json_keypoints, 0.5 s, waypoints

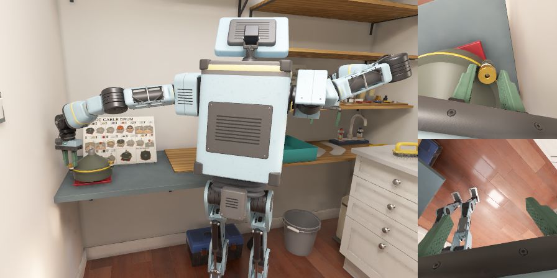R 326 -349 1117, 0 0 -100, 0 -100 0, 110. L -189 801 911, 0 -1 -100, -13 99 0, 33. Base. Camera -1109 -191 1359, 92 30 -25, 31 -95 3
{"right": {"points": [325.8, -348.6, 1237.1, 325.8, -283.7, 1117.1, 325.7, -413.7, 1117.1]}, "left": {"points": [-188.0, 801.4, 1030.5, -192.2, 827.2, 910.4, -185.1, 774.3, 910.6]}, "base": [0.0, 0.0, 0.000]}

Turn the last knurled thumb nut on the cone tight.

{"right": {"points": [325.9, -348.4, 1237.4, 325.9, -283.5, 1117.4, 325.9, -413.5, 1117.5]}, "left": {"points": [-187.2, 801.5, 1030.2, -203.6, 822.9, 910.2, -173.4, 778.9, 910.1]}, "base": [0.1, -0.1, 0.000]}
